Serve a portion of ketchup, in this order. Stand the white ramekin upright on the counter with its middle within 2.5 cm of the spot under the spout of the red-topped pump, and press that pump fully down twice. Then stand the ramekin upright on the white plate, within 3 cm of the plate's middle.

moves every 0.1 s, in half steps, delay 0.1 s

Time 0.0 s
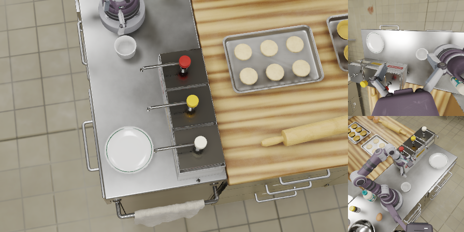C573 R466853433479593470451517586092e475821494

hold
R505520498
R515548495
R524582496501500502500
R530604498499502503500
R529618502501504506500
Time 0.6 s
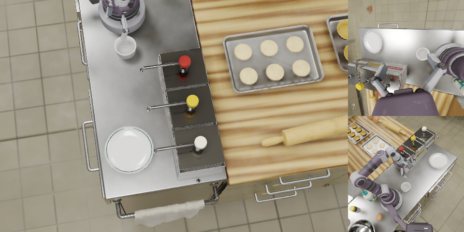C573 R469862433478593470452516586092e474820494

R526626508500506509500
R523626516502508514500
R517626523502510519500
R512616527501512522500
R509606531500512524500
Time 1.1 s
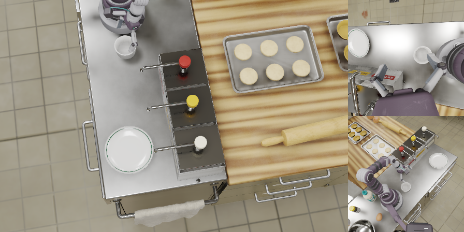C573 R473887435468591473456511589092e472819485

R508600533499514527500
R506598537499516533500
R500592539499518538500
R496586539500520539500
R494564531499516533500
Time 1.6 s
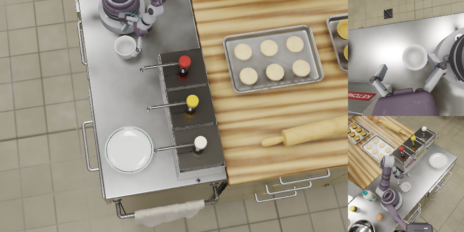C573 R475907442447582478465503594092e478829454

R494538520
hold
hold
hold
hold
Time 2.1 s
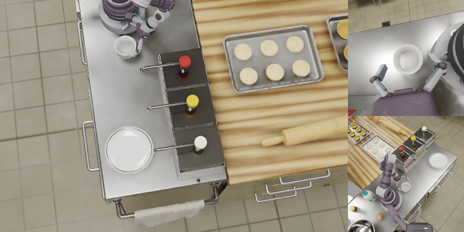C573 R474914445437575481470499595092e488840448

R489516496500500504500e513514499
R482532493498500510500e524530496
R479542492496500511500e531540495
R484540494496500511500
R492534497496502506500
R498526501497502503500
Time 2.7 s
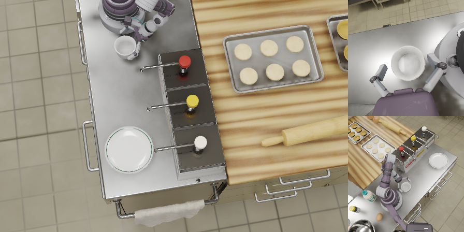C573 R471919444433572480470499595092e492845447

R501516502
hold
hold
hold
R500500500500500500475
hold
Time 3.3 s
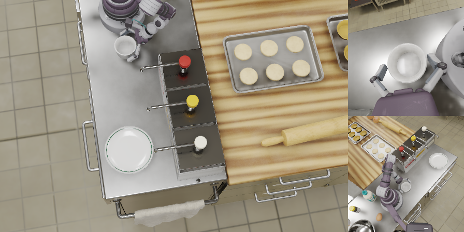C573 R471923444432570479471500596092e495849447

hold
hold
hold
hold
hold
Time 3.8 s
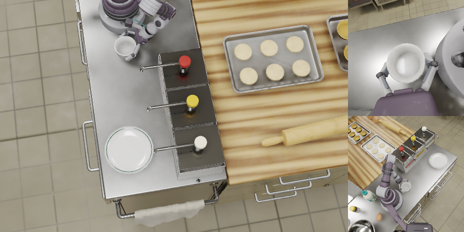C573 R471923444432570479471500596075e495849447

R499500498500500500491
R499498498500498500500
R500490496500486500500
R503480492500472500500
R505474478500460500500
R508474464500454500500
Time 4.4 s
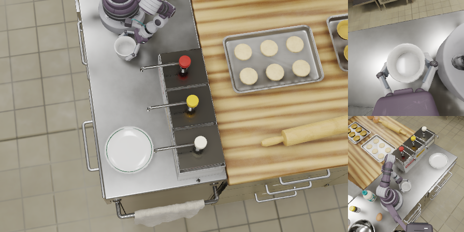C573 R471922444433570475465500594075e495848448

R512476449499452503500
R514480439499452503500
R517486431498452501500
R517490426500452500500
R518494424500452500500
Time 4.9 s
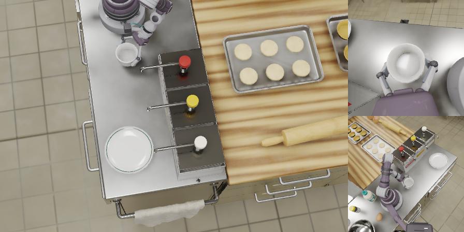C573 R473917434444570455437499578075e494843450

R518494424500452500500
R517496425500450500500
R516496427500450500500
R514498434499450498500
R515498441497452499500
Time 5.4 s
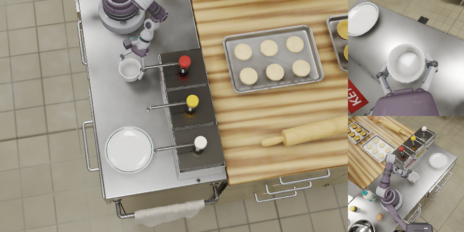C573 R477916420460570441417499555075e488841447

R516500447497452499500
R519504454498452501500
R520508462500452500500
R524512472500452500500
R529520481499454498500e461512480
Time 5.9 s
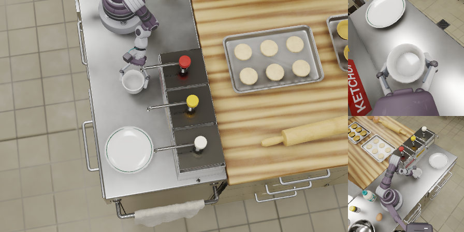C573 R481917408485570430402499521075e481840445

R531526486499458498500
R525528491499468498500
R515524493499478498500
R505516498500488500500
R502508499500494500500
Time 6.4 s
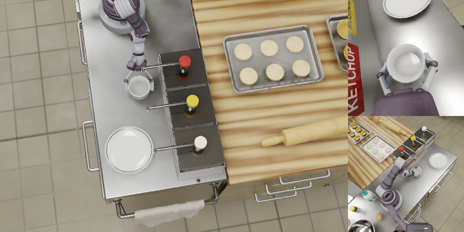C573 R486922405504570429400500494075e475843441

hold
hold
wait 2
R500502500500500500517
hold
hold
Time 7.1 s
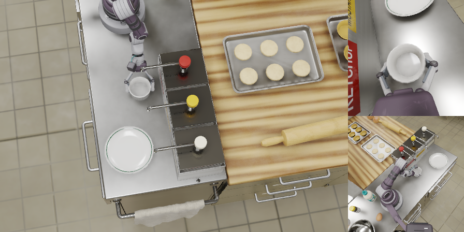C573 R486923405506570429400500491075e475844440

hold
hold
hold
hold
hold
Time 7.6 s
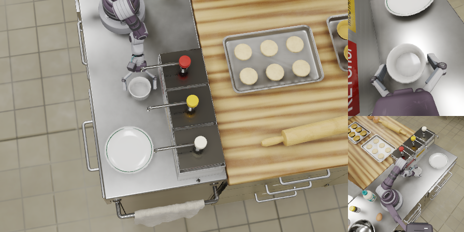C573 R486923405506570429400500491092e475844440

R500492504
R499480512497496499500
R498464516
R498448516493494499500
R499450512
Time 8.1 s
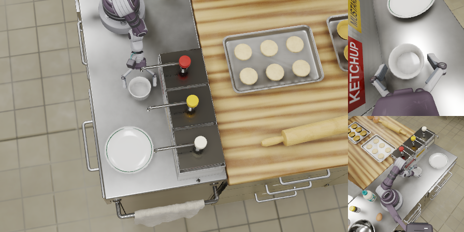C573 R486920406507569428400500490092e474842441

R499466507
hold
hold
hold
hold
R475478487496510502460
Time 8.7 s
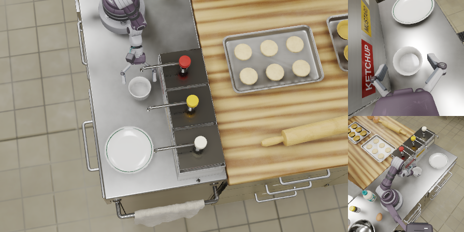C573 R486914408509567427401500488092e474836445

R450456472495522502460
R426436457493534503460
R417424447493540503500
R425408444494544501500
R443396442497542497500
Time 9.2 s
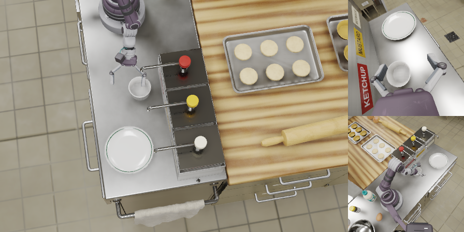C573 R474904401494565424400498506092e470830450

R481386447499534494500
R518384457502526490460
R562396472506514489460
R594414489508504490460
R614432506509494491460
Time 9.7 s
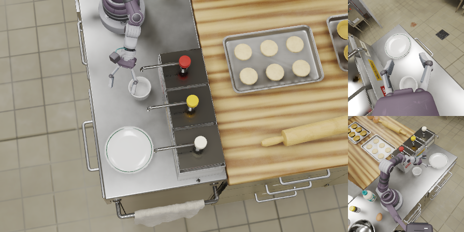C573 R475882392482566427404503526058e470823461

R625444519506490493460
R628454532504488494460
R626458542502486495465
R621460555500484496500
R615460567498480495500
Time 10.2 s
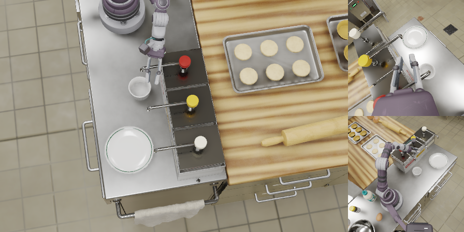C573 R500871397490570429402506519012e477823463

R609464576497478497500
R600470582494476501500
R579492570495472509500
R557514553498472516500
R532520532500480515500
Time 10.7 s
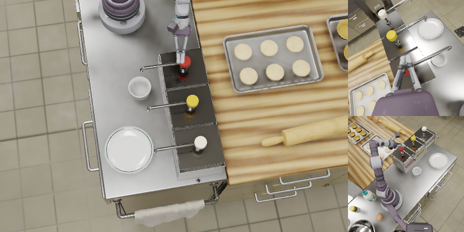C573 R520865412502567426400506503000e483824467

R515514515
hold
R503502501501498502500
hold
R500500500
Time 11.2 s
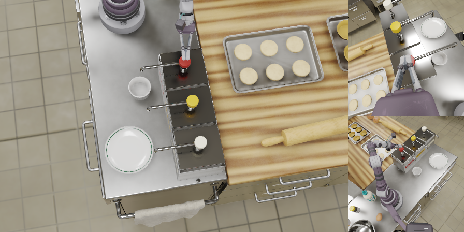C573 R523868414503568427400500496000e485824468

hold
R500510500
R500526500
R500542500
R500548500
R500548500e507512482
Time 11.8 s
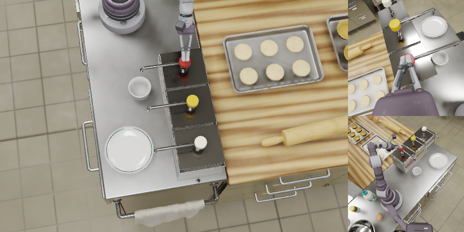C573 R523871414503568426400500496000e485825467

R498544501
R500538500
R500530500
R500524500
hold
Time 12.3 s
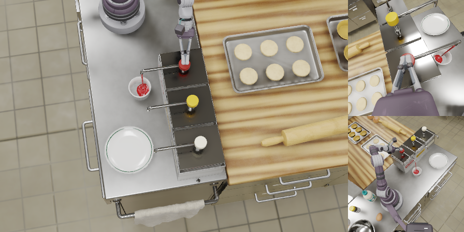C573 R523877414503566425400501496000e487826465

hold
hold
hold
hold
hold
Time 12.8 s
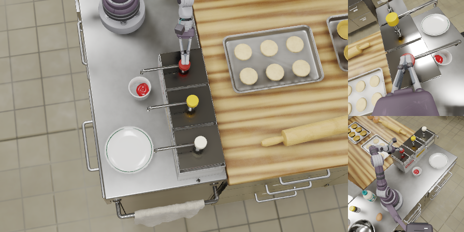C573 R523877414503566425400501496000e487826465

hold
hold
R500518500
R500504500
R500486500
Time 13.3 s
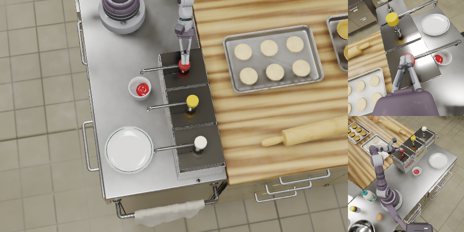C573 R523877414503566425400501496000e487826465

R500464500
R500454500
R500464500
R500484500
R500512500
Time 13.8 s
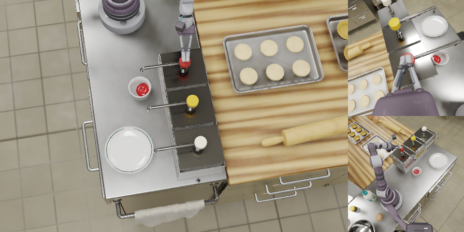C573 R523870414503568427400500496000e485825467

R500534500
R500548500
R500552500
R498544501
R500534500
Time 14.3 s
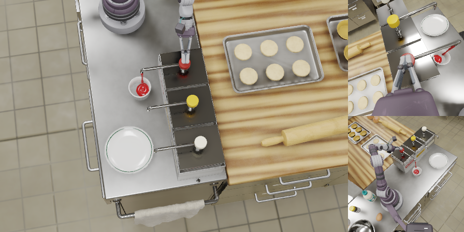C573 R523875414503567426400500496000e486826465

hold
hold
hold
hold
hold
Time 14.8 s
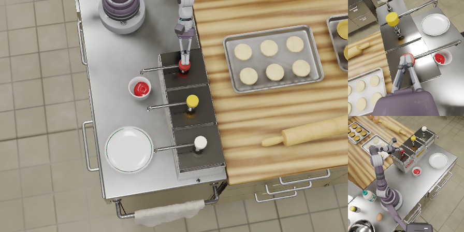C573 R523877414503566425400501496000e487826465

hold
hold
hold
hold
R500476500505500502540
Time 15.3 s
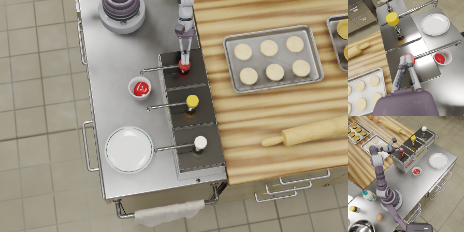C573 R523877414503566425400501496000e487826465

R496434502504500500540
R478414510498498495540
R454422519492498488540
R420452527491500491540
R395488530497502497540
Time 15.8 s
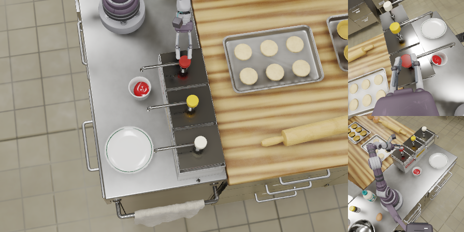C573 R520866416505566425400503495028e481822470

R382526524504504505540
R379552519512506508540
R383570508517506508537
R391582501518506505500
R402592487515506504500
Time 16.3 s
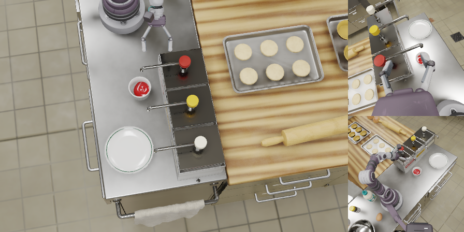C573 R498870420503567426400502497072e468818485

R414598475512506503500
R431602459504502505500
R448604449495500502500
R467602447486494502500
R482598455478488501500
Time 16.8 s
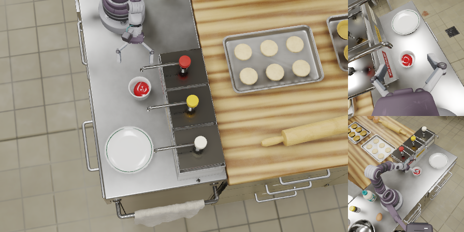C573 R482889413500571430400499500092e470819474

R498590470472480501500
R511584484471476498500
R529576496472470497500
R540568502478470495500e519596419
R535546504485476496500e512570449
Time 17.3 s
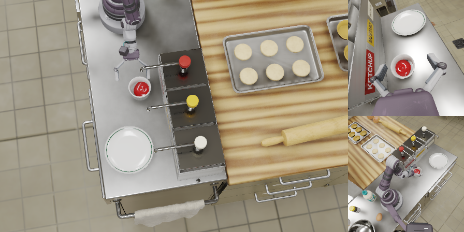C573 R481908407509559420401499488092e476833448

hold
R510510502497494497500
R504502500
hold
hold
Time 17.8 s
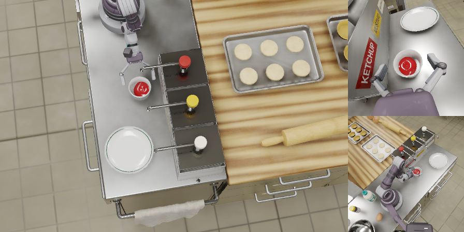C573 R485914408519553417403500478092e477842442

hold
hold
R502518495496498500500
R504534489493496499500e517550479
R506544489490496498500e525564478
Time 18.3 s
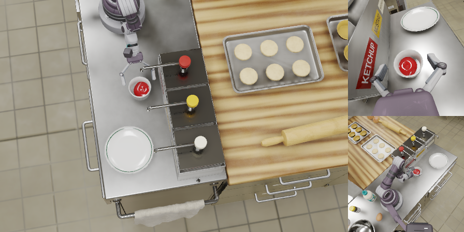C573 R486914407519552417403500477092e477843442

R506542489493496499500e528560483
R504534489495496498500
R503524492496496500500
R502514495
hold
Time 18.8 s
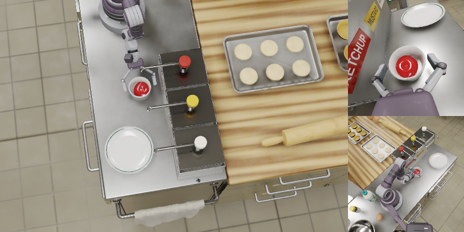C573 R486922405522548415403500475092e483854439

hold
hold
R500500500500500500475
hold
hold
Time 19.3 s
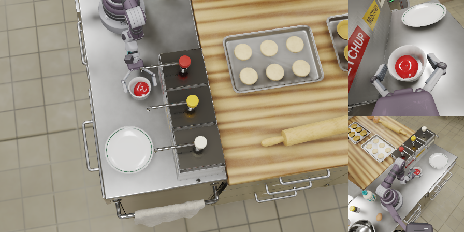C573 R487923405523547415403500474092e483855438

hold
hold
hold
hold
hold
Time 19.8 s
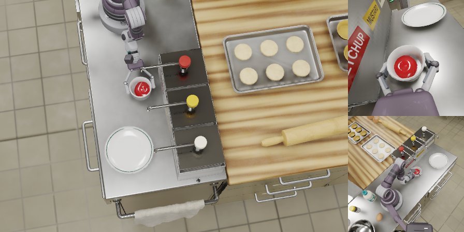C573 R487922405523547415403500474077e483855438

R499498498
R496486491502504499500
R490472478502508499500
R481464447500516500500e563472542
R478462416500520500500e549478537
